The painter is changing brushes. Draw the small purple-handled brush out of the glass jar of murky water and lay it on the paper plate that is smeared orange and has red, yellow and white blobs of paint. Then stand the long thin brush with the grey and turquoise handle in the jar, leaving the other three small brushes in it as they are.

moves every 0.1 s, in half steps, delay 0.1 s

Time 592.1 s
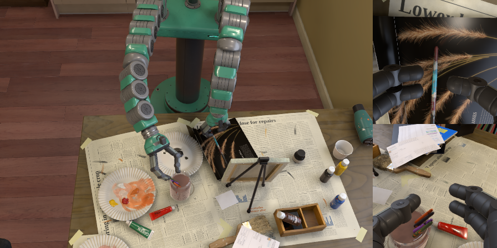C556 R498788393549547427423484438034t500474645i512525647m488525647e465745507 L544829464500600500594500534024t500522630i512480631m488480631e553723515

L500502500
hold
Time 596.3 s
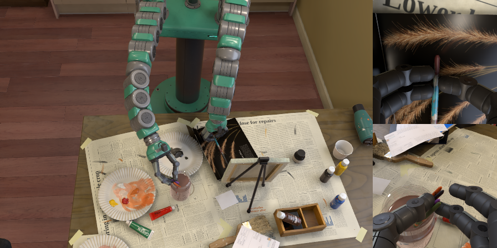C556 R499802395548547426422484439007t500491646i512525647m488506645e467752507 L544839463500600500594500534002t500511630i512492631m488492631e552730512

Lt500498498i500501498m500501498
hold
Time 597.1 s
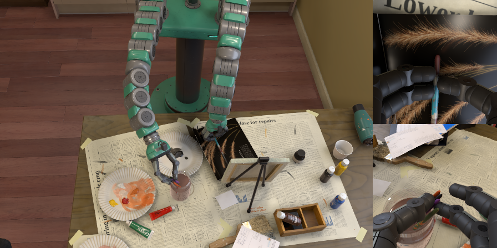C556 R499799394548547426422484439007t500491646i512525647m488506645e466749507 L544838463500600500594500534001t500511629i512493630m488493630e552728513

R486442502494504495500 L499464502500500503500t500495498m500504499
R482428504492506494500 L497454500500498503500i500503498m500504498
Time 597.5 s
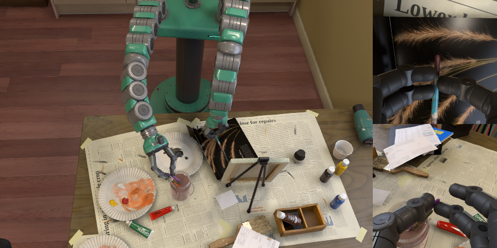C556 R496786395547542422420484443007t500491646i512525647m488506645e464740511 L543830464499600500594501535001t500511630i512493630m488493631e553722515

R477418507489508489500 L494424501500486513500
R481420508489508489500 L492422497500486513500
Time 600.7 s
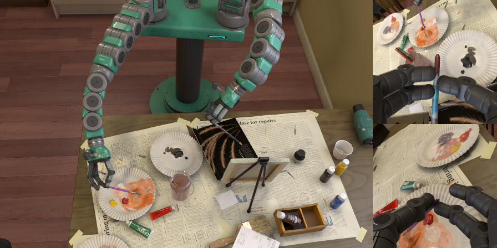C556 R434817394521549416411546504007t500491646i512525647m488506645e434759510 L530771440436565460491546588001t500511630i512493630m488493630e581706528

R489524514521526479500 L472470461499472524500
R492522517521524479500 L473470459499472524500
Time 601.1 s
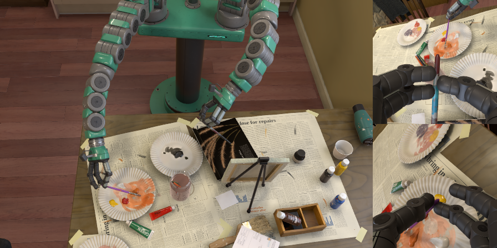C556 R432822397515558420421556526007t500491646i512525647m488506645e435756509 L524764431435554447466542584001t500511630i512493630m488493630e578708528

R496524522520526480500 L472470461499472524500
R499524522519524479500 L473470459499470524500
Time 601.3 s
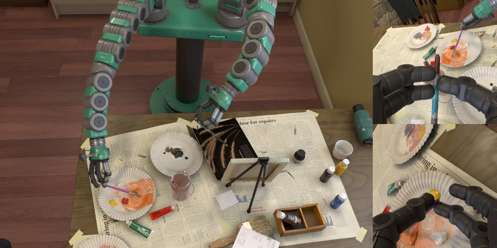C556 R431824399512563423428559537007t500491646i512525647m488506645e436755510 L521761427436549440454538580001t500511630i512493630m488493630e576709528

R501524521517524481500 L472470461499472524500
R501522521516522482500 L477472465499474522500
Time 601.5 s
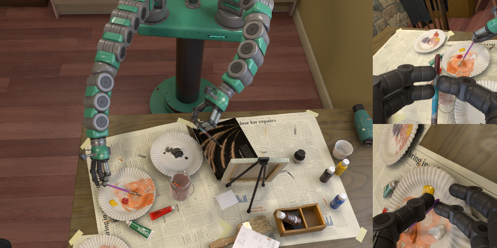C556 R431827402510566426436562546007t500491646i512525647m488506645e437754510 L518758423438544434444534575001t500511630i512493630m488493630e573710528

R502518517512520484500 L480478470499478517500
R500512513509516489500 L484484478499484512500
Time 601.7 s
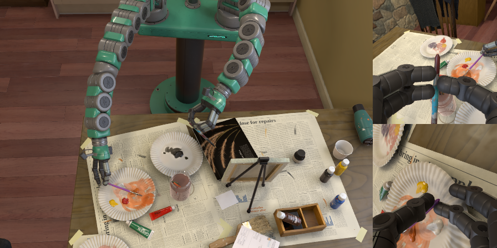C556 R432829404509569428443563554007t500491646i512525647m488506645e438754510 L516755420441540430436530571001t500511630i512493630m488493630e570710528

R498508509505510494500 L490488487498490509500
R501504506 L495494494499494504500
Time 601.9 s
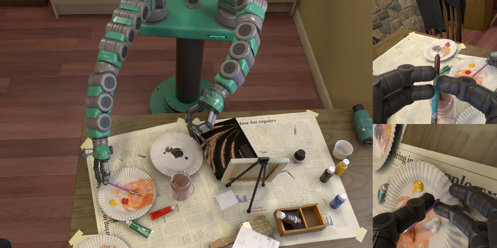C556 R431830405508570429447563557007t500491646i512525647m488506645e439753510 L515754418442538427432528568001t500511630i512493630m488493630e568711528

hold
L500500500
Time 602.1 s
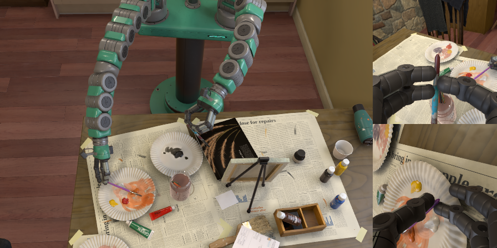C556 R431830405508570429448563557007t500491646i512525647m488506645e439753510 L515754418443537427431527567001t500511630i512493630m488493630e568711528

hold
Rt500501499m500501500 L500500500
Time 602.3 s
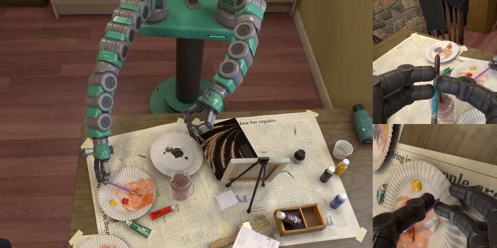C556 R431830405508570429448563557007t500491646i512525647m488506645e439753510 L515754418443537427431528567001t500511630i512493630m488493630e568711528

R500498500m500500501 L495500494499498502500
Rt500499500m500500499 L489500484499496502500
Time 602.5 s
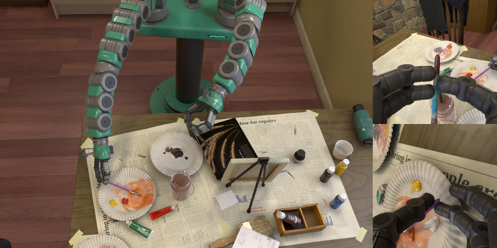C556 R431830405508570429448563557008t500491646i512525647m488507646e439753510 L514754417443537426431527567001t500511630i512493630m488493630e567711528

R500496503t500498500i500502500m500500499 L480502470499492504500
R502496504t500497500i500503500m500501499 L471504455500490507500
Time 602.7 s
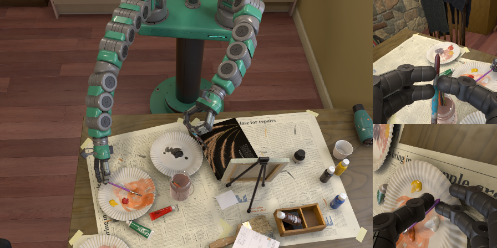C556 R432830405508570429448563557009t500490646i512525647m488507645e439753510 L513754414445536425429527565001t500511630i512493630m488493630e564712526

R504494508t500497500i500504500m500503500 L461506440500486513500
R504494511t500493500i500506500m500508501 L455506428499484514500
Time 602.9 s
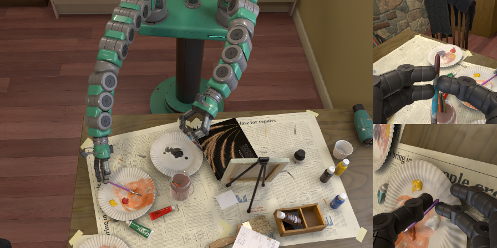C556 R432829406508570429448563557013t500488646i512527647m488508645e439752510 L509754408446534423425524562001t500511630i512493630m488493630e558716523

R501488511t500486500i500510500m500515501 L449508425499482514500
R499480512t500485500i500510500m500516501 L454512429497482513500
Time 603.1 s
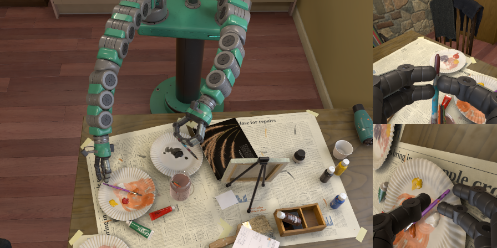C556 R432828407508570429448563557024t500482646i512532647m488514646e439750511 L504755401449532420421520558001t500511630i512493630m488493630e550722518

R497464518i500506500m500512501 L459526441497484513500
R495450526502498501500i500501500 L468534456497488510500
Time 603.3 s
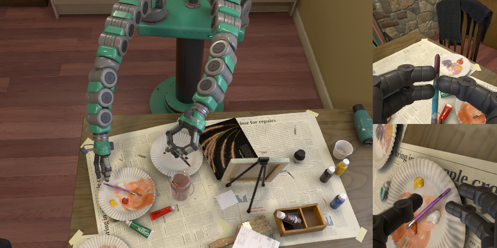C556 R432825409508570429448563557040t500473646i512537647m488524646e438746513 L500757394452530417417516554001t500511630i512493630m488493630e543728514

R500440540502494504500i500497500 L483554472498492506500
R504434554503492510500i500496500m500502500 L494558485
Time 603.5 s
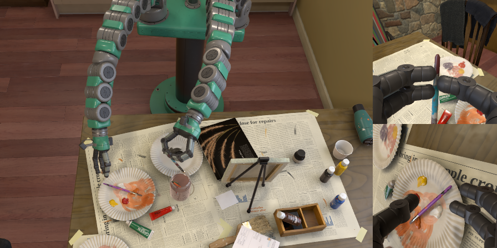C556 R431819413508570429446562556043t500472646i512537647m488526646e437739516 L498762391454528416415514551001t500511630i512493630m488493630e540734512

R510432566502490514500i500495500 L500574497499498502500
R515430572501488518500i500495500 L506574502
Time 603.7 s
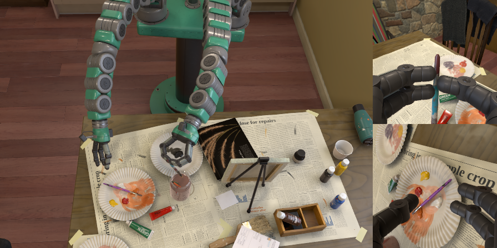C556 R432812419507571430441560555042t500472646i512534647m488527646e438729521 L498769391454528416415514551001t500511630i512493630m488493630e538741512

R515434572502488517500i500495500 L506576505
R513438568502488517500i500495500 L506576505500498500500
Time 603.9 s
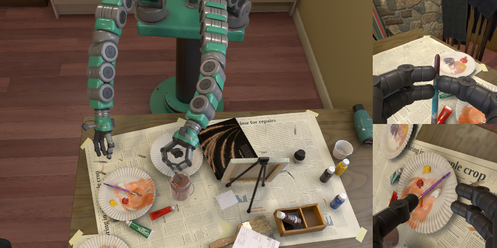C556 R434805427505571430435556552041t500471646i512531647m488527646e439720527 L498777391454528416415514551001t500511630i512493630m488493630e536749512

R508452552500492513500 L504570505
R506470535501494508500 L505562504
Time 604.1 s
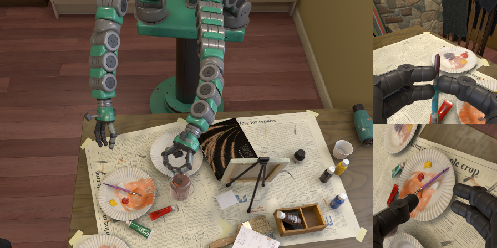C556 R435799432504571430431553550039t500471646i512529647m488527646e440713533 L499785392455528415415514550001t500511630i512493630m488493630e534756513

R502484517 L505548504
L504542505
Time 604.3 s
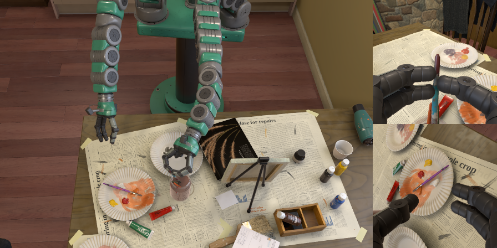C556 R436797435504571430430551549039t500471646i512528647m488527646e440711535 L499790392455528415415514550001t500511630i512493630m488493630e533762514

Ri500499500 L502532504
L499520502
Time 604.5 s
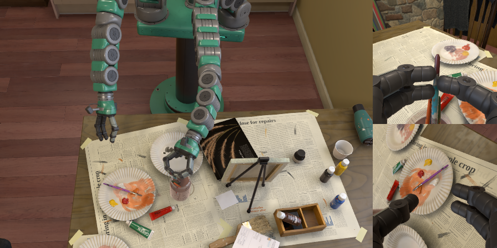C556 R436797435504572430430551549039t500471646i512528647m488527646e440711534 L499793393455528415415514550001t500511630i512493630m488493630e533765514

L503512500
L500508500
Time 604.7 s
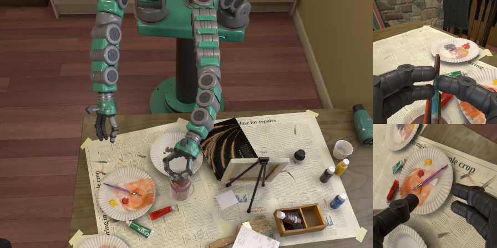C556 R436797435504572431430551549039t500471646i512527647m488527646e440711534 L499795392455528415415514550001t500511630i512493630m488493630e532767514

hold
hold
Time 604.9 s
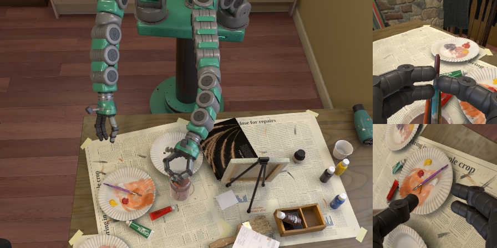C556 R436797435504572431430551549039t500471646i512527647m488527646e440711534 L499795392455528415414514550001t500511630i512493630m488493630e532767514

hold
L502500501t500498498i500502499m500503498
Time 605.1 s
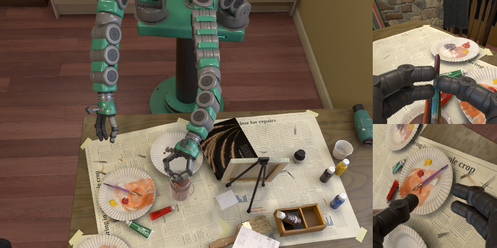C556 R436797435504572431430551549039t500471646i512527647m488527646e440711534 L499795392455528415414514550001t500511630i512493630m488493630e532767514

Lt500499500i500501500m500501500
L502498501t500501500i500499500m500499500
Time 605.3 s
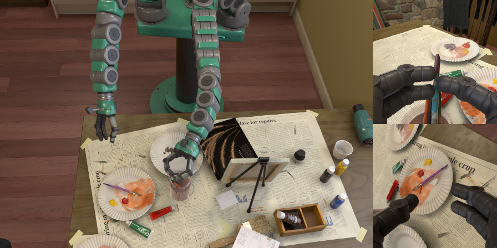C556 R436797435504572431430551549039t500471646i512527647m488527646e440711534 L500795393455528415414514550001t500511630i512493630m488493630e533767515

L500498503t500502500i500498500m500498500
L502498507t500503500i500497500m500497500
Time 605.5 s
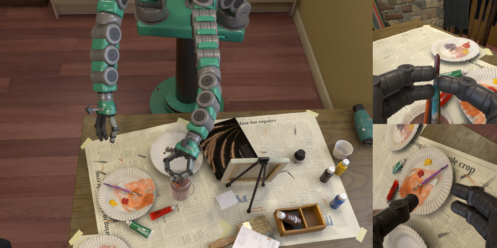C556 R436797435504572431430551549039t500471646i512527647m488527646e440711534 L500795393455528415414514550002t500512630i512492630m488492630e533767515

L504496511t500507500i500491500m500491500
L510490520t500512500i500486500m500486500
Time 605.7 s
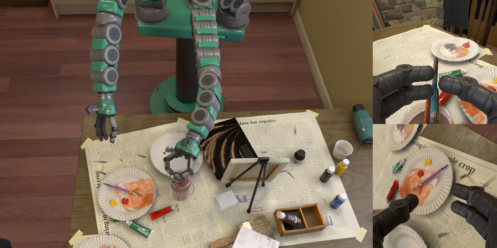C556 R436797435504572431430551549039t500471646i512527647m488527646e440711534 L500794394455528415415514550008t500514630i512489630m488489630e532767516

L518486526t500516501i500483500m500483500e509468524
L518482532503500500500t500514500i500484500m500484500e516446525
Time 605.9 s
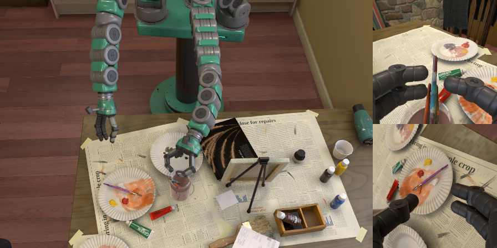C556 R436797435504572431430551549039t500471646i512527647m488527646e440711534 L502793397455528415415514550027t500523630i512480630m488480630e533764518

L519482535506498502500t500509500e521436526
L515482537507498500500t500504500
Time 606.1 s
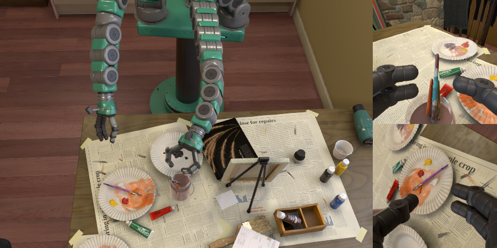C556 R436797435504572431430551549039t500471646i512527647m488527646e440711534 L504791400455529415414513550042t500531630i512471630m488471631e535758521

L519480535508496499500
L517484533510498500500
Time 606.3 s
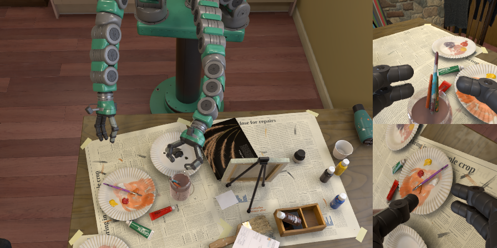C556 R436797435504572431430551549039t500471646i512527647m488527646e440711534 L505790404456531416414512549046t500532630i512469630m488469630e538752524

L520482533510496500500t500500499
L517482533513496500500
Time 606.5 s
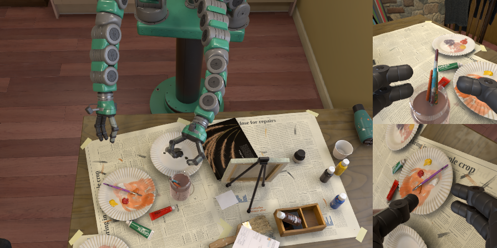C556 R436797435504572431430551549039t500471646i512527647m488527646e440711534 L508788407457533416413510548046t500532630i512469630m488469630e542746526

L516476535513496500500
L519476537513496500500
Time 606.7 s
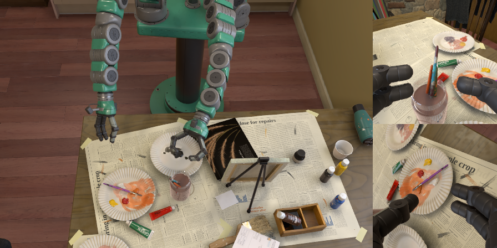C556 R436797435504572431430551549039t500471646i512527647m488527646e440711534 L509786411459537417412508547046t500532629i512469630m488469630e548738527

L520476540513496500500
L521474541514498501500
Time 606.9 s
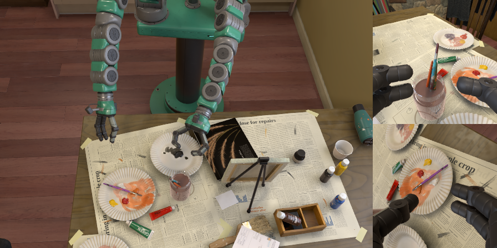C556 R436797435504572431430551549039t500471646i512527647m488527646e440711534 L511783415460540418411506546046t500532629i512469630m488469630e555731528

L524470544517496501500
L528474546517496501500
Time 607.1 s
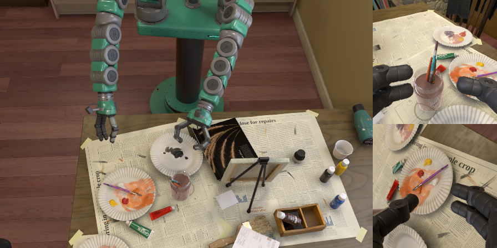C556 R436797435504572431430551549039t500471646i512527647m488527646e440711534 L513780419461544419411503545046t500532629i512469630m488469630e561722529

L524482538516496499500
L519492525511498499500
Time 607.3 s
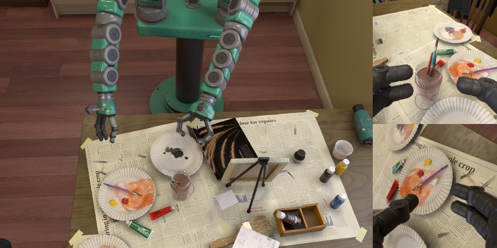C556 R436797435504572431430551549039t500471646i512527647m488527646e440711534 L516777424462547420410501544046t500532629i512469630m488469630e564715531

L510500513
hold
